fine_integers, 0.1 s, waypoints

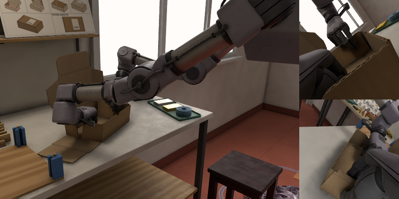R 572 -127 52, -1 2 -100, 1 100 2, 13, tips 15 31 125, 21 59 125, 5 59 124, -12 48 63, -28 40 51. L 610 20 13, 6 -44 -89, -12 89 -45, 0, tips 21 -44 80, 21 -49 125, 5 -43 74, -11 -40 66, -27 -37 60. Base. Camera 37 898 472, 34 -89 -31, -93 -37 3
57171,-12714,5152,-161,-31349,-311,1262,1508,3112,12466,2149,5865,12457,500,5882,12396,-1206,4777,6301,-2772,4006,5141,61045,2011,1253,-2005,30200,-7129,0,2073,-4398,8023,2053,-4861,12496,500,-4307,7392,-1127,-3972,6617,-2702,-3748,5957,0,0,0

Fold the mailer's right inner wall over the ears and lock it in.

56991,-12972,5767,-730,-31417,-1177,88,1685,4501,12071,2113,5462,12308,500,5651,12269,-1198,4530,6099,-2737,3959,5135,60235,2845,-341,-2217,30288,-6645,0,2066,-4368,8005,1859,-1844,10732,500,-4303,7388,-1083,-4063,6660,-2666,-3739,6024,3,-27,4
